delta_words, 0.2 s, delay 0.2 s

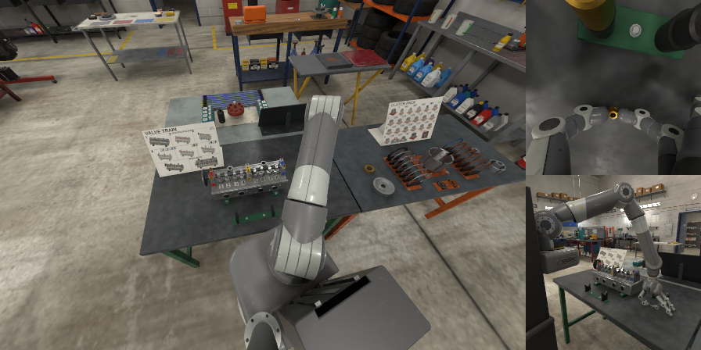R 288 956 597, 0 100 0, 95 0 32, 12, tips 0 -19 158, 30 124 157, 0 16 160, -30 124 157. Base. Head -26 55. Camera 960, 0 82 58, 100 0 0

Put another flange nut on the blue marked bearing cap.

R right 1 down 1 tipaway 0 close 12t500502500i500493506m500495498r500494506 B500500500 E501500
